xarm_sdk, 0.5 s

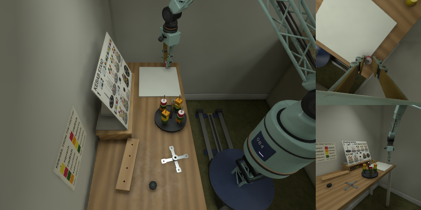R 438 -730 60, 0 0 -100, 30 -95 0, 30. Base. Camera 821 286 874, -20 -61 -77, -96 26 5
arm.set_servo_cartesian([438.0, -730.1, 60.5, 179.8, -0.1, 17.3])
arm.set_gripper_position(144)
base.move(0.0, 0.0, 0.0)

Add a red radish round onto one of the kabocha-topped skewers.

arm.set_servo_cartesian([450.3, -649.0, 134.7, 180.3, 0.0, 21.8])
arm.set_gripper_position(0)
base.move(0.1, 0.1, 0.0)
